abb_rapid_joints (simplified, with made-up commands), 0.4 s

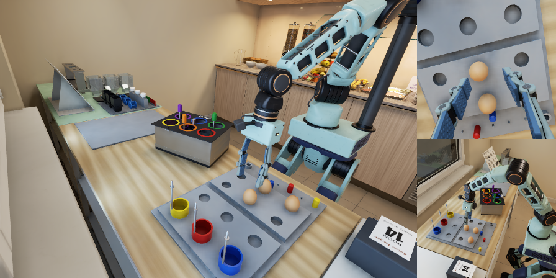R joints -37 36 -44 105 34 47 -26, 535 31 112, 9 0 -100, 5 -100 0, 60. Torso joints 294. Base. Camera 992 341 491, -59 -67 -45, -77 64 7
MoveAbsJ [-37.0,36.3,-43.7,104.7,33.9,47.0,-25.8], v10, fine, tool0;
g_MoveTo 59.8;
Set_torso [294.2];
Set_base [0.0,0.0,0.0];

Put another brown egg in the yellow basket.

MoveAbsJ [-38.0,37.7,-42.9,103.8,34.7,46.1,-23.8], v50, fine, tool0;
